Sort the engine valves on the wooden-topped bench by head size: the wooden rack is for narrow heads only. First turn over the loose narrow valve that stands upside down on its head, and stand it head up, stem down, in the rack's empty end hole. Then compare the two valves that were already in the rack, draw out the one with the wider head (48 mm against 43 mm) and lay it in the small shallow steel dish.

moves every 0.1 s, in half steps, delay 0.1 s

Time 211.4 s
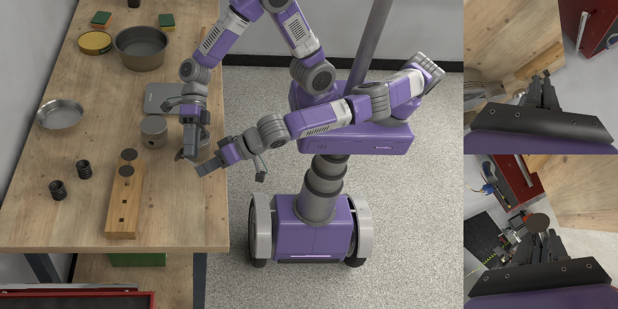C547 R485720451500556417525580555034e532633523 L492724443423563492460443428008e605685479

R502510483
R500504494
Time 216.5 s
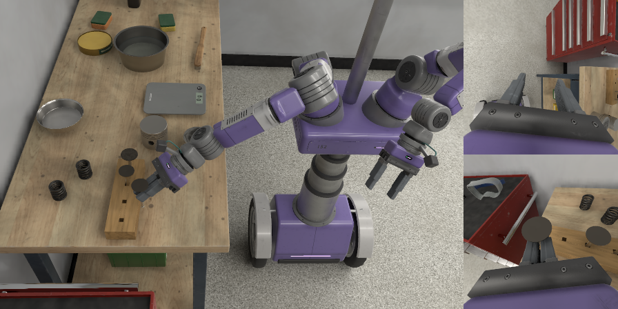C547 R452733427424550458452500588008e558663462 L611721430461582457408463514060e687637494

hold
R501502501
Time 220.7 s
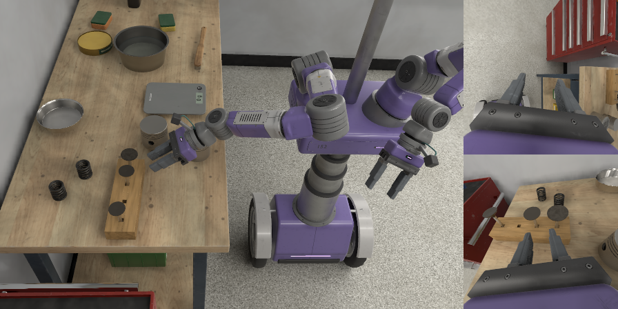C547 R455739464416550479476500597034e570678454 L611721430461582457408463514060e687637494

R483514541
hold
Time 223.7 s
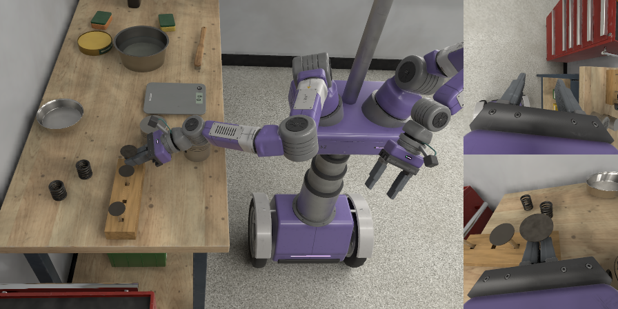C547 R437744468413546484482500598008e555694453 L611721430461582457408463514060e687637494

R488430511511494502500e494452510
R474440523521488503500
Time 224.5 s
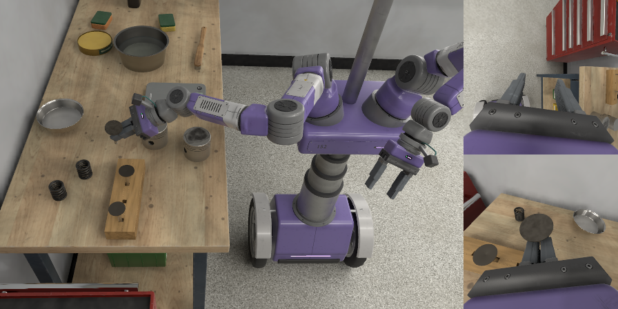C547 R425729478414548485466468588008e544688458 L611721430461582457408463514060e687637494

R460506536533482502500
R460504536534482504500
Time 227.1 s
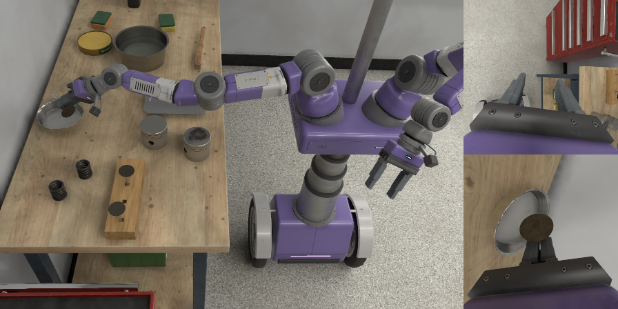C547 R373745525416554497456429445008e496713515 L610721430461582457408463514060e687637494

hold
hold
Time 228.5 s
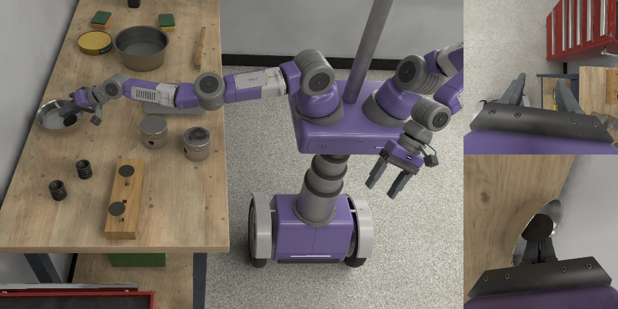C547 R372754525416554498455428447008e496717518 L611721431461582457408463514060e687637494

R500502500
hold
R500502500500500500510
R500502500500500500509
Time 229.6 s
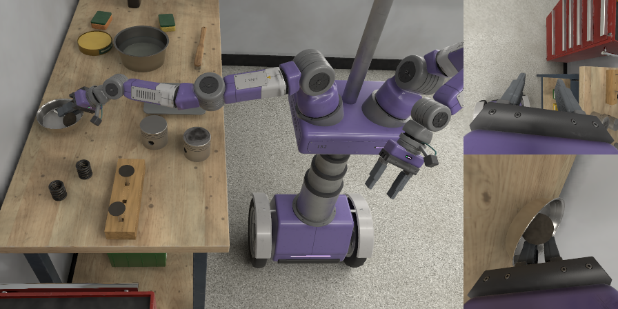C547 R373754525416554498455428447017e496717517 L611721431461582457408463514060e687637494

R545464510e525516423
R558448506501500499540e532506416
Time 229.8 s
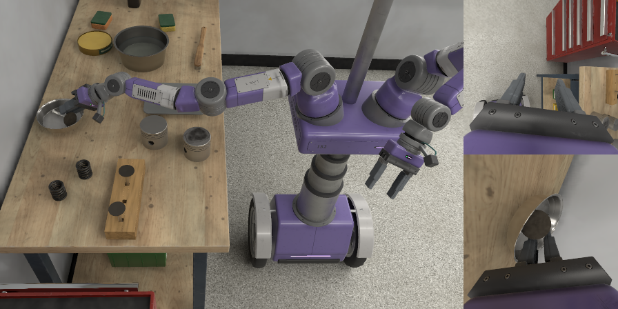C547 R375752526416554498455428448017e498718511 L611721430461582457408463514060e687637494

R564434503501500499540e528490423
R554428502500500500536e522480442
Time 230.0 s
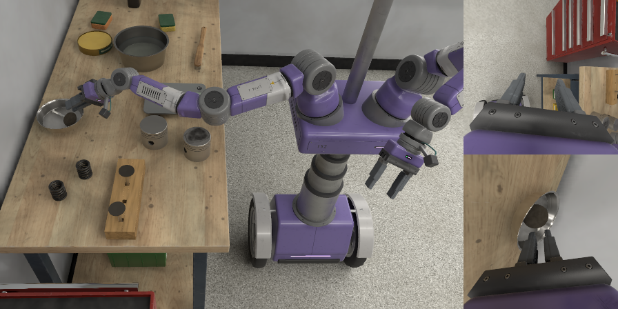C547 R382746527416555498455428447024e501719502 L611721430461582457408463514060e687637494

R540432503e515476462
R524454503e507482480
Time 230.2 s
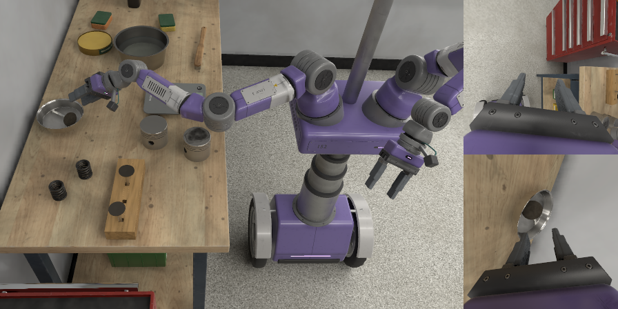C547 R388738527416554498455428447053e504717495 L611721430461582457408463514060e687637494

R510480501
hold
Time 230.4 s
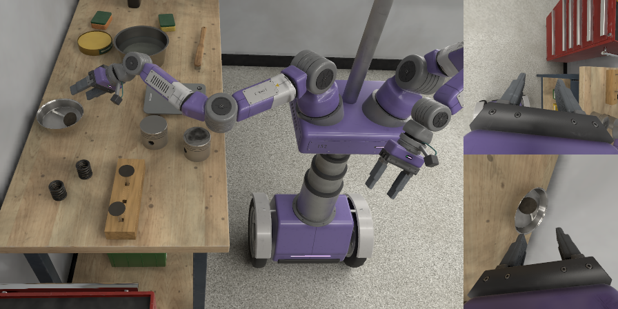C547 R391733527416554498455428447060e505715493 L611721430461582457408463514060e687637494

hold
hold
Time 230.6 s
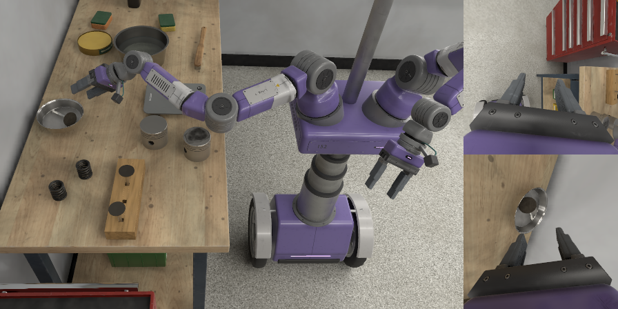C547 R391732527416555498455428447060e505715492 L611721430461582457408463514060e687637494

hold
hold
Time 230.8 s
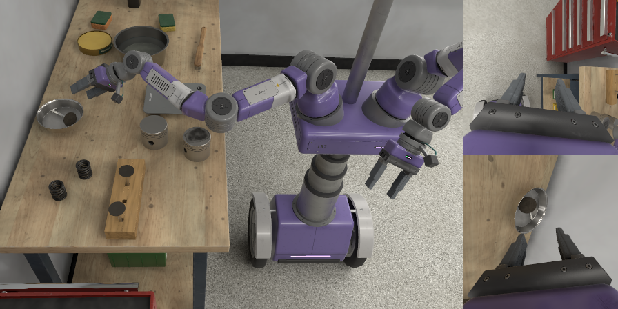C547 R391732527416555498455428447060e505715492 L611721430461582457408463514060e687637494

hold
hold
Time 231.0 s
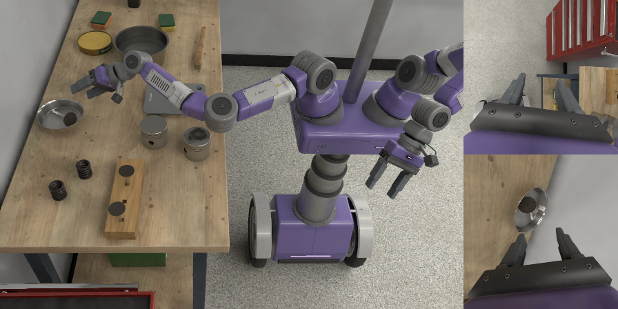C547 R391732527416555498455428447060e505715492 L611721430461582457408463514060e687637494

hold
hold
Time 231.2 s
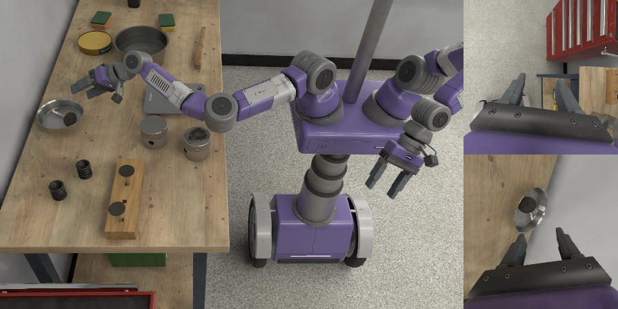C547 R391732527416555498455428447060e505715492 L611721430461582457408463514060e687637494

done
